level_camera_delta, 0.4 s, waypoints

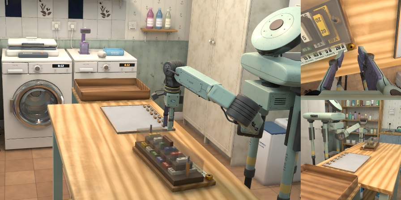R 117 597 1659, -1 100 3, -10 -3 99, 38. Base. Camera 708, 2 28 96, 100 -6 0

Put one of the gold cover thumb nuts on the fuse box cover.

R500563504496477498500
